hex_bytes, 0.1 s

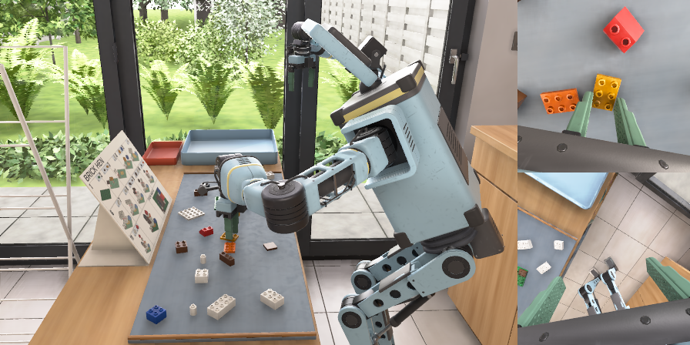R 170 335 1807, 0 100 0, 70 0 71, 110. L -80 654 1188, 0 100 1, 35 0 94, 30. Base. Camera 1446, 0 36 93, 100 0 0

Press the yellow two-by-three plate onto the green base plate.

80080080080080080000080180080A800800800BAF800800800
